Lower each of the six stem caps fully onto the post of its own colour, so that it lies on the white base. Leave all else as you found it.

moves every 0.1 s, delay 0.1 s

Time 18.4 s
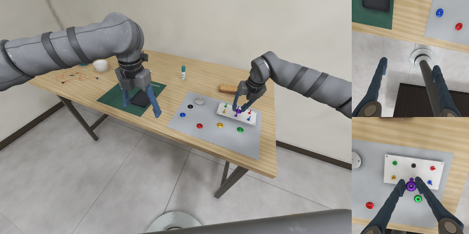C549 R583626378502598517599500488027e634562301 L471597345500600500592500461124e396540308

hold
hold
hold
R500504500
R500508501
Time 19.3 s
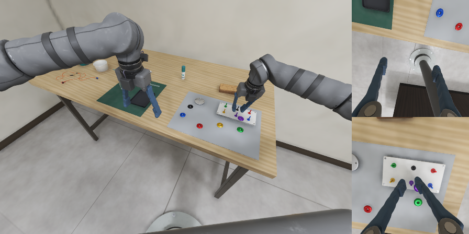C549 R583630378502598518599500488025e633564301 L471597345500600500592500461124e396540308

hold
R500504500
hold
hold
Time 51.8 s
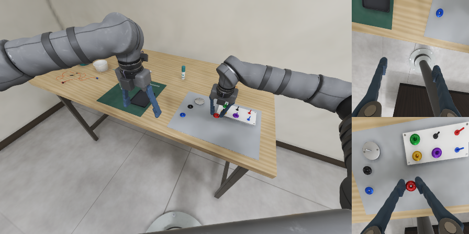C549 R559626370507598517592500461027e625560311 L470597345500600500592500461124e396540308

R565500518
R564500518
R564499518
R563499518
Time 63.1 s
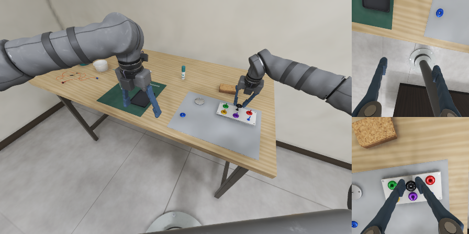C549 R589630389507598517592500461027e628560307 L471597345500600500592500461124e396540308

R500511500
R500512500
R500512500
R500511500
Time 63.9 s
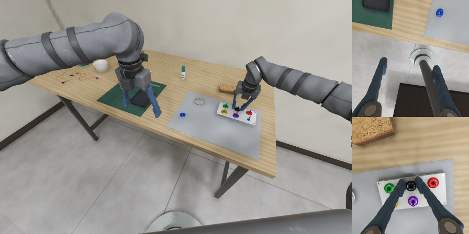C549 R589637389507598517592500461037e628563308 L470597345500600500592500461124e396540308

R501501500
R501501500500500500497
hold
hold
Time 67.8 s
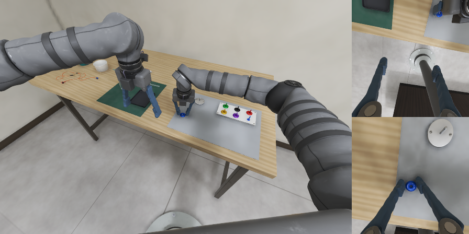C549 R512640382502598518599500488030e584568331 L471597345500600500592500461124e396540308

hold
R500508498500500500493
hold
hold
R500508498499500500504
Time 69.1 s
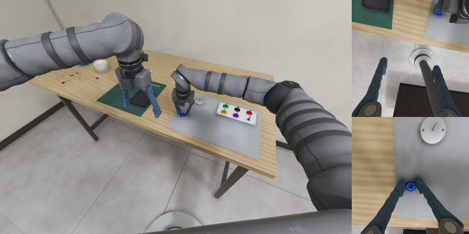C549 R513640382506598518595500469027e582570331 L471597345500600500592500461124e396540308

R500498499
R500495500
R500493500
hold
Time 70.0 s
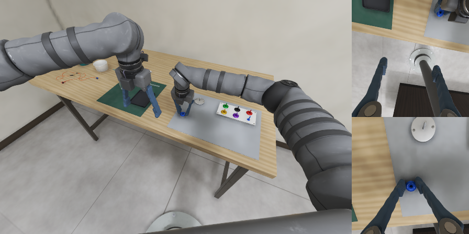C549 R513638382507598517592500461027e582568332 L471597345500600500592500461124e396540308

R516468498
R529465497
R545474494
R558485493e552493482
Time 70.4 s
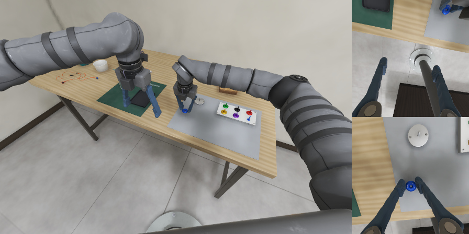C549 R521628381507598517592500461027e590562330 L471597345500600500592500461124e396540308

R565495491
R568499491
R568500491
R569500491
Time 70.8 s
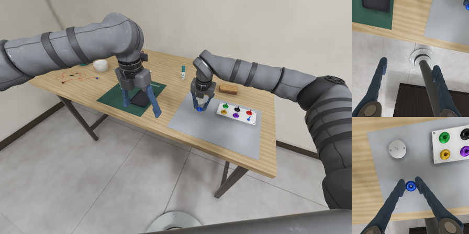C549 R542626378507598517592500461027e609561322 L470597345500600500592500461124e396540308

R569500491
R569500491
R568500491
R568500491
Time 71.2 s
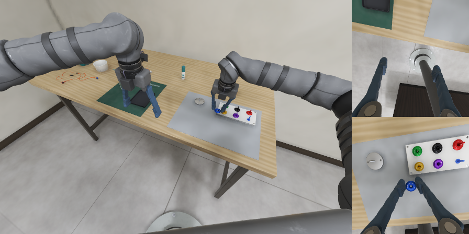C549 R562626376507598517592500461027e625559311 L471597345500600500592500461124e396540308

R569500492
R567500492
R561500492
R552500493
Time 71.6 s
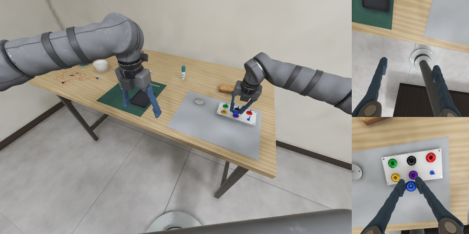C549 R587626373507598517592500461027e636558298 L471597345500600500592500461124e396540308

R539500495
R528500497
R515500498
hold
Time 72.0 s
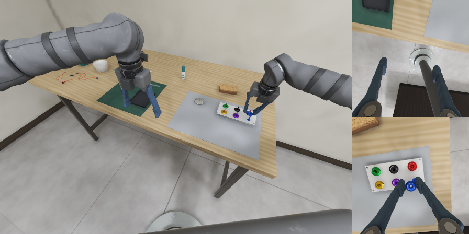C549 R597626372507598517592500461027e641557292 L470597345500600500592500461124e396540308

hold
R501500500
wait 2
R500505500
R500509500
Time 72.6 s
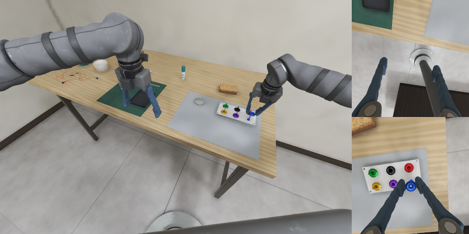C549 R599626371507598517592500461027e641557292 L470597345500600500592500461124e396540308

R500511500
R500510500
R500509500
R500510500
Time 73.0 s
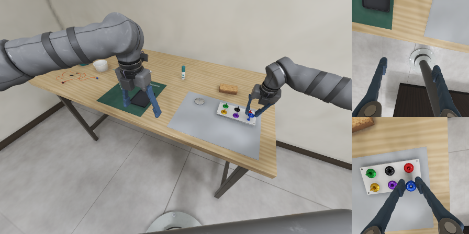C549 R599630371507598516592500461027e641558292 L470597345500600500592500461124e396540308

R500511500
R500512500
R500512500
R500512500
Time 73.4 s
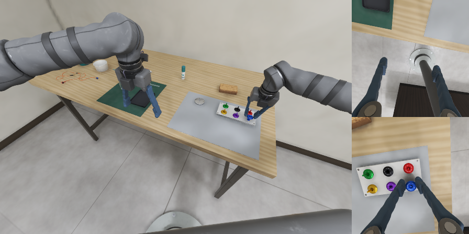C549 R599633371507598516592500461027e640560292 L471597345500600500592500461124e396540308

R500510500
R500509500500500500510
R500506500500500500508
hold
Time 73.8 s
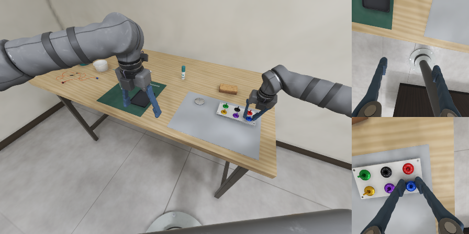C549 R599637371507598516592500461027e640561292 L471597345500600500592500461124e396540308

hold
hold
hold
hold
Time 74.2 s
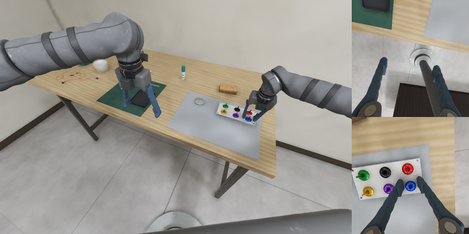C549 R599637372507598516592500461035e640561292 L470597345500600500592500461124e396540308

hold
R500491500
R501480498500500500540
R504465495501500500540
R508455490501500500540
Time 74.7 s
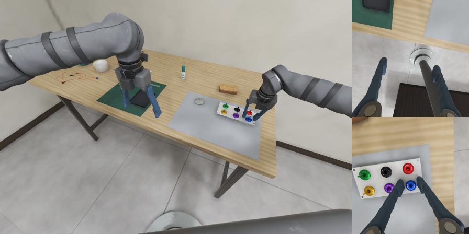C549 R599633371507598517592500461036e641559291 L470597345500600500592500461124e396540308

R515451482500500500540
R521452473499500500540
R527457465499500500540
R532464460499500500527
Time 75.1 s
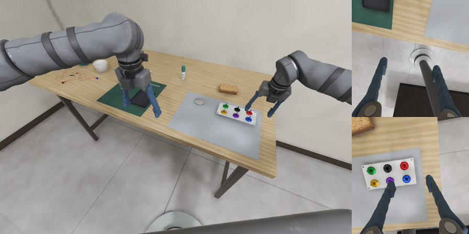C549 R605616363507598517592500461120e646554282 L471597345500600500592500461124e396540308

R533472458
R532480459
R528487465
R522492472
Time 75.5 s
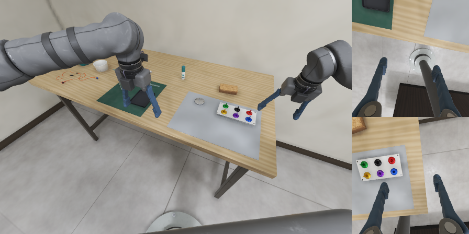C549 R614609352507598517592500461124e652552267 L470597345500600500592500461124e396540308

R514496483
hold
hold
hold
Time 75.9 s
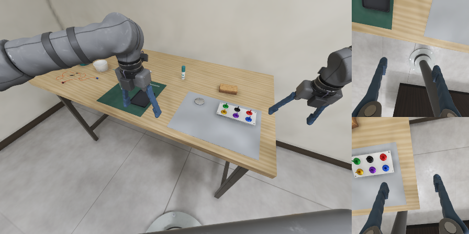C549 R619607346507598517592500461124e653552262 L470597345500600500592500461124e396540308

hold
hold
hold
hold
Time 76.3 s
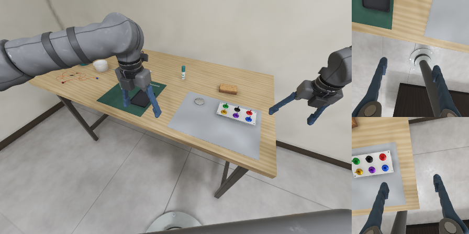C549 R619607346507598517592500461124e653552262 L470597345500600500592500461124e396540308

hold
hold
hold
hold
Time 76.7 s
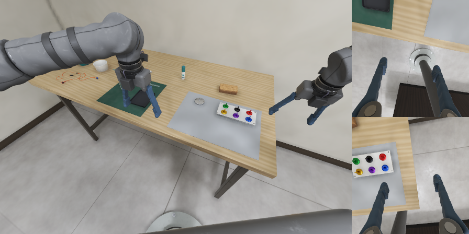C549 R619607346507598516592500461124e653552262 L470597345500600500592500461124e396540308

done
